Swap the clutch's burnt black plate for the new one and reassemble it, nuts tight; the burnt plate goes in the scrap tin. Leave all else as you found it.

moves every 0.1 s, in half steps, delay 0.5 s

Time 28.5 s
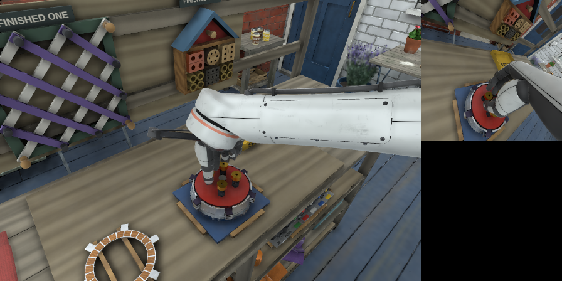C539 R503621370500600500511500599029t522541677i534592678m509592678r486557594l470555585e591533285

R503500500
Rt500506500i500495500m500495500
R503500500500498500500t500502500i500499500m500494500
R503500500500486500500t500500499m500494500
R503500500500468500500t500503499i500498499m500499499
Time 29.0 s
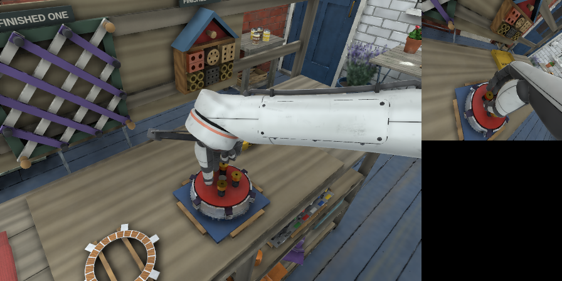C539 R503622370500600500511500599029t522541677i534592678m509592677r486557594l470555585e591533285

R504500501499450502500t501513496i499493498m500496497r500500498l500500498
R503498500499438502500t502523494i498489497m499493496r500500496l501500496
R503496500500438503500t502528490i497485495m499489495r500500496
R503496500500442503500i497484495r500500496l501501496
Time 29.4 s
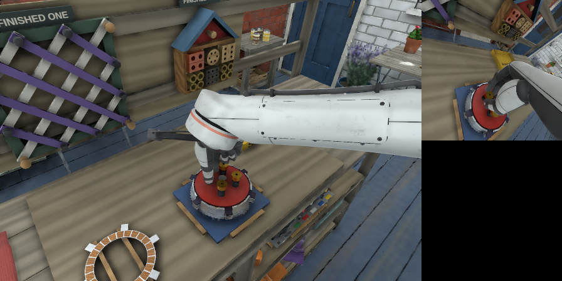C539 R503622370501600500509500600020t522546677i534588678m509586679r486557594l470555585e592533285

R503496503500448503500t499525491i497483495r500500496l501501496
R502496501500454503500t497524491r500501496
R502496501500456503500t496524491m500493497r500501496l500501497
R502496501499456502500t495522492i498484494m500494497r500501496l500501497
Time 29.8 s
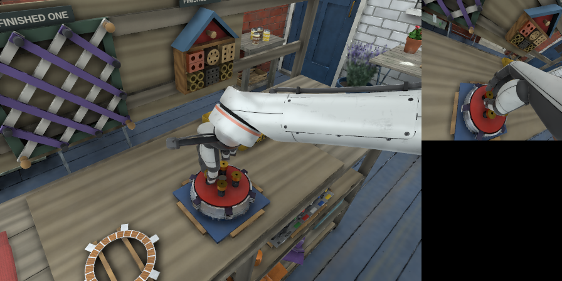C539 R504622370501600499471501596015t524549676i534588678m508583677r486557591l470556582e599533281

R500496500499456502500t495523492i498483494m500493497r499501496l500501497
R500496500499454502500t495524491i497483494r499501497l500501497
R502496501499454502500r499501497
R502496501499452502500r500502498l500501498
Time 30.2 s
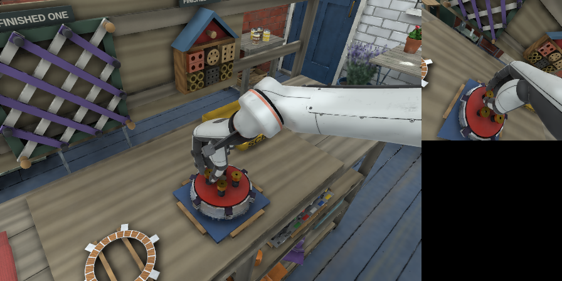C539 R504622371501600500441501580013t526550676i534588679m508582676r486557586l471557578e601532280

R502494501500448503500
R502494501500442503500
R502494501499436502500r499502499
R500494500497434500500
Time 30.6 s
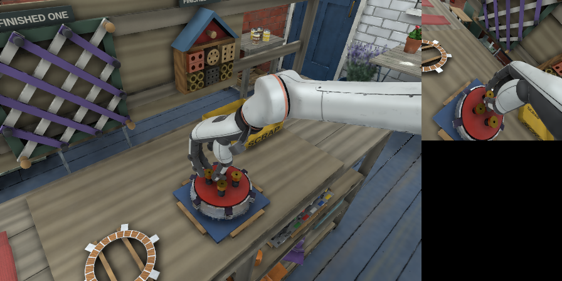C539 R504622371501600500415501553013t524550676i534587678m508583677r486558581l469558574e599533283

R500494500497432500500
R502494501497440500500
R500494500497452500500
R501494498498466499500
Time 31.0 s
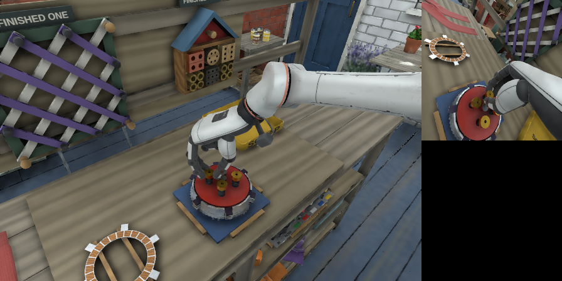C539 R504622371500600501401500515014t523550676i534587678m508583677r486560580l469559572e594534291

R501494498498478499500
R501494498498488499500
hold
hold
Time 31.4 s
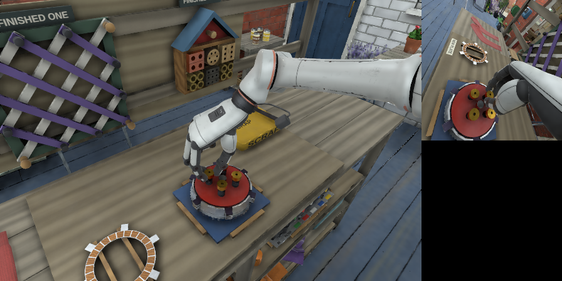C539 R504622372499600501405500468014t522550676i534587678m508583677r485561579l469559572e587537303

Rt498516495i498489497m501494498
R501492498t500504499i500498499m500498499
Rt500499500i500501500m500501500
R504490498t500499500i500501500m500501500
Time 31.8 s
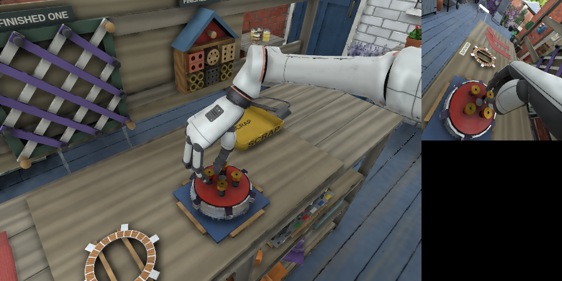C539 R503622372500600501411500455014t522550676i534587678m508584677r485561579l469559572e585539306

R504482498t500499500i499502500m500502500
R503478500t500498500i500502500m500502500
R503474500t500494499i499505499m500505499r500499502l500499502
R501472498t500494500i500502500r501495505l501496504
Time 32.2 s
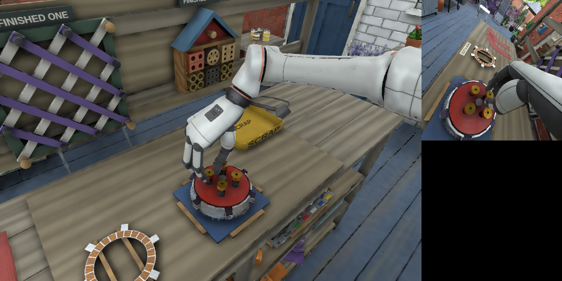C539 R503622372500600500411500455016t522549676i535588678m508584678r485561579l469559572e585539306

R501476498m501504500r500497508l501497507
R501484498i500499500r500499505l501499504
R503490500r500500503l501500503
R503494500t499499500r500500503l501500502
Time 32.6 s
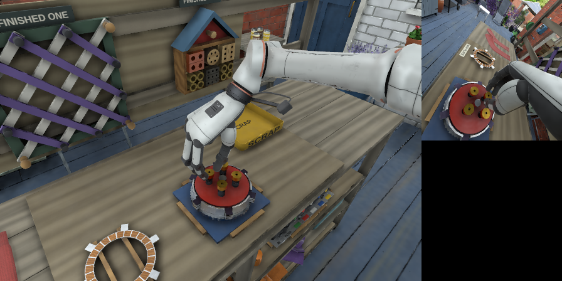C539 R504618372500600500411500455021t522547676i534591678m508587678r485561579l469559572e586538305

hold
Rr500500503l500500502
Rr500500503l500500502
Rr500500503l500500502
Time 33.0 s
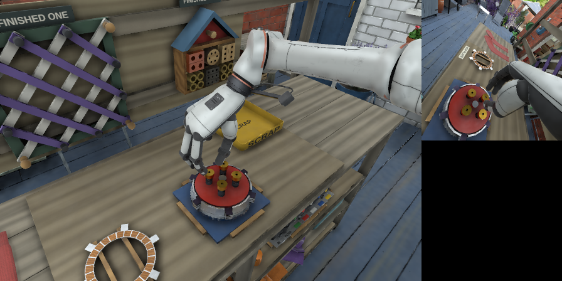C539 R503614372500600500411500455029t522541676i534592678m509592678r486557587l469556578e586538305

Rl501500502
Rt500494501i499509502m500495497
Rt500477503i497527504m498479480r500500501
Rt500462503i495543502m499469453l500500501
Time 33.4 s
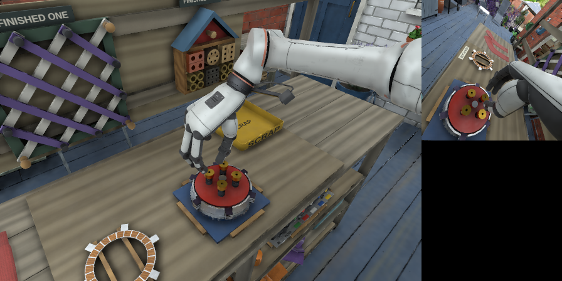C539 R504614372500600500411500455030t521541676i534592678m509592678r486557590l469556581e586538305

Rt501458499i491543496m500476444r500500501
Rt501466495i492528494m502492457l500500501
Ri493512496m501500479
Rm501500493
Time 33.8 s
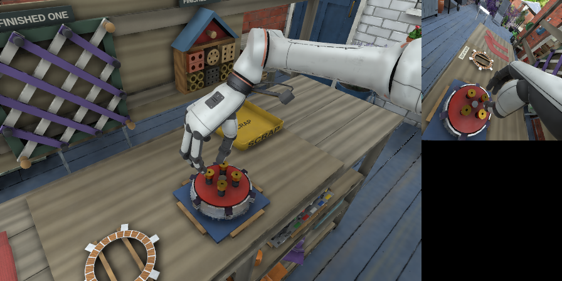C539 R504614372500600500411500455034t521537677i533597679m509588675r486557593l470556583e586538305

Rm500501494
hold
hold
hold
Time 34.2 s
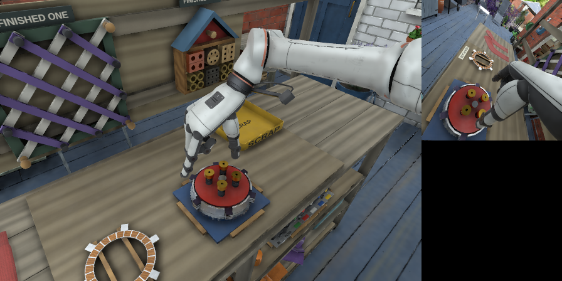C539 R504614372500600500411500455094t522487676i523643678m509560611r486557594l469555584e586538305

R507498495500514500500t500511502i500495502
R512498492500530500500t500516501i500489501
R515496492500542500500t499516501i500489501
R516496493502550501500t499511500i500489500
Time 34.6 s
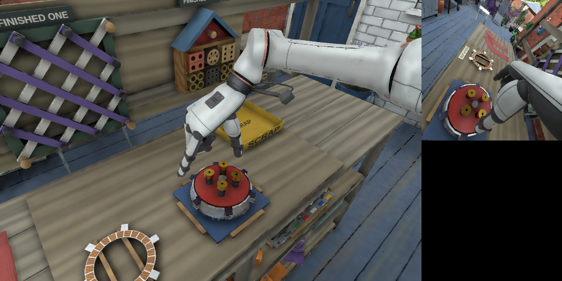C539 R504614372500600500411500455099t522484675i521647677m509561606r486557594l469555584e586538305

R515498492502556501500i500488500
R515496492502558501500t500506500i500495500
R514496493503558500500i500496500
R514496493503558500500t500504500i500497500m500500499
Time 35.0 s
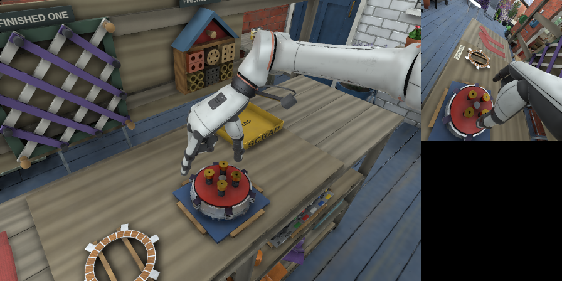C539 R505614371500600500405500469081t522497677i522638678m509561606r486557594l469555584e588537301

R512498492502556501500t501513500i501486500m500500496r500500497l501500497
R512498492503554500500t500501500i500499500m500501500r499500500l501500500
R511498493501550498500t500497500m500500501r500500501
R511498493501550498500l500500502
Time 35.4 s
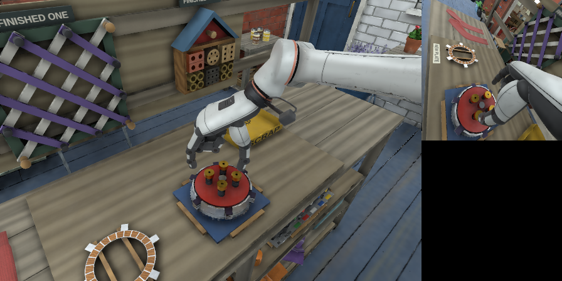C539 R508614369500600499401500516066t521507677i522627678m509561606r486557594l469555584e598533285

R514502493503544500500m500500501
R515504492503538500500
R512506495501526498500
R507508498501514498500
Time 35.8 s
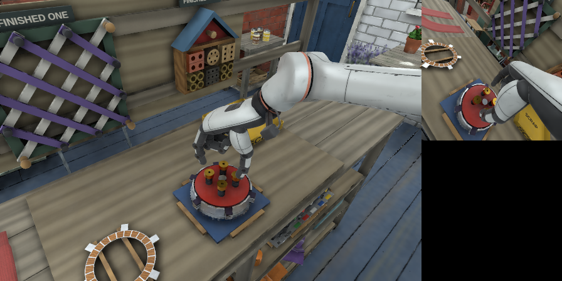C539 R510614368500600499414500550057t522513677i522621678m509562604r486557593l470555583e604532277

R504508498
R501504498
hold
hold
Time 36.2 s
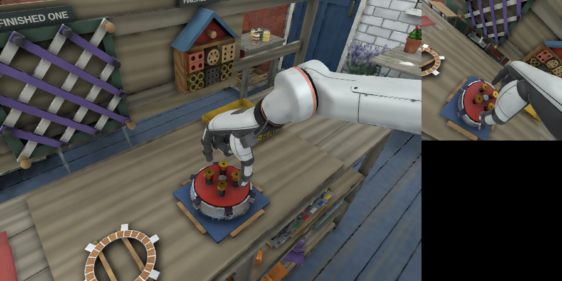C539 R513614367499600500435500576063t521509677i522624678m509562605r486557594l470555585e609533272

hold
R503506500
R502514501
R500520500
R501522498
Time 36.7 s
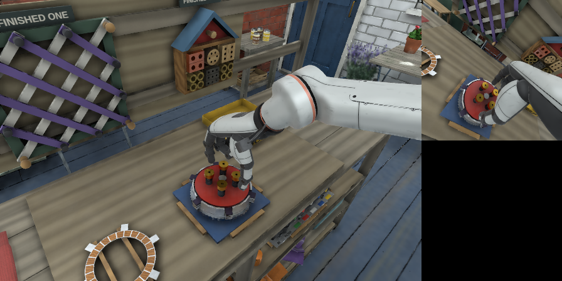C539 R513616366500600500436500577063t521509677i522624678m509562605r486557594l470555585e610533272

R503518500
R502512501
hold
R501502498
hold
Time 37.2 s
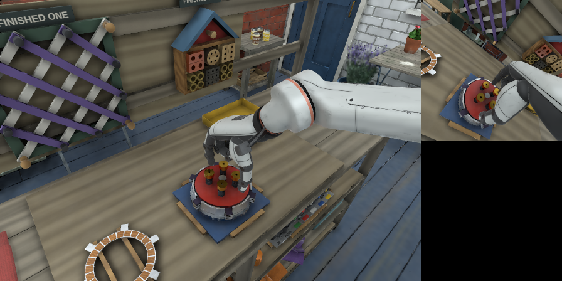C539 R513619366500600500436500577063t521509677i522624678m509562605r486557594l470555585e609533272

hold
hold
R502498491
R498498483
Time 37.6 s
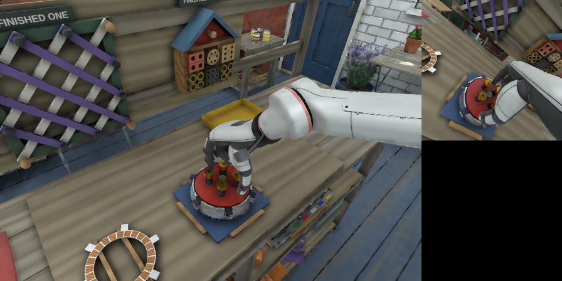C539 R513622367500600500436500577063t521509677i522624678m509562605r486557594l470555585e608533273

R491498480
R483500480
R478498476500500500500
R482498472i503494501
R491500470i503490501
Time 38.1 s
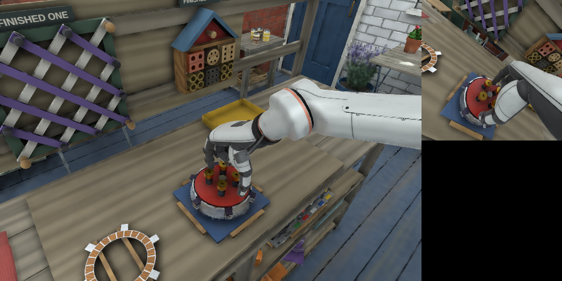C539 R513622366500600500436500577063t521509677i522624678m509562605r486557594l470555585e609533272

R503500471i502486501
R516500477i501484501
R527500486i500484501
R534500500498502499500i498486501
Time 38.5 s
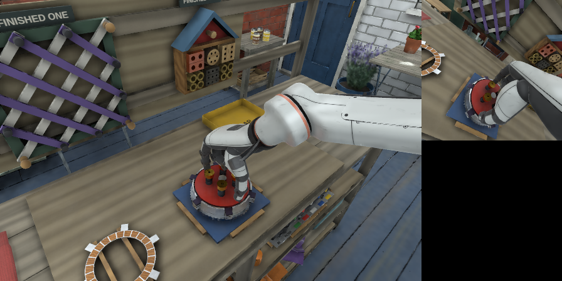C539 R510621362500600500437500578068t521509677i519633677m509562605r486557594l470555585e610533272

R534498513
R530500523
R520500527i497504499
R508500525i498507499
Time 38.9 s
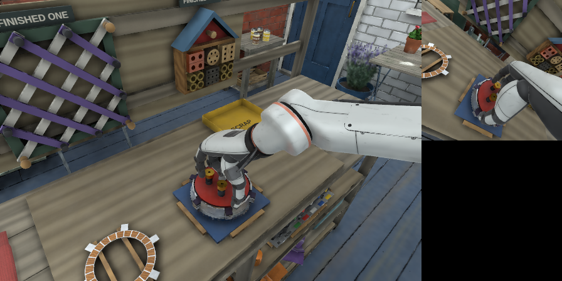C539 R510621356500600501436499577064t521508677i525626678m509562605r486557594l470555585e614533270

R499498523i498510499
R489498517i500509500
R480500512i500509500
R473500501i501508500
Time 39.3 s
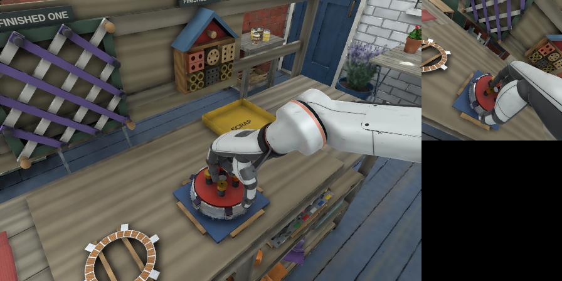C539 R516621359500600500437500577059t521508677i523615679m509562605r486557594l470555585e614534268

R472500490i502506500
R475498480
R480498473i503497501
R490498471i503493501
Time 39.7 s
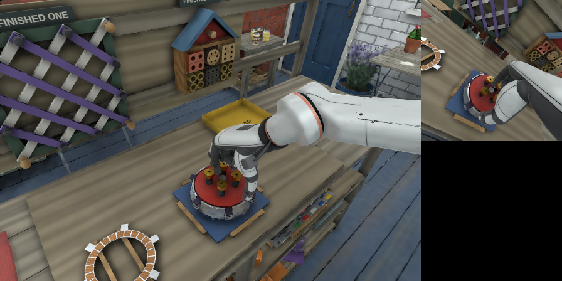C539 R515621363500600500437500578062t521508677i520622678m509562605r486557594l470555585e611533271

R503500471i502490501
R516500477i501488501
R524500486i500485501
R531500497i498483501
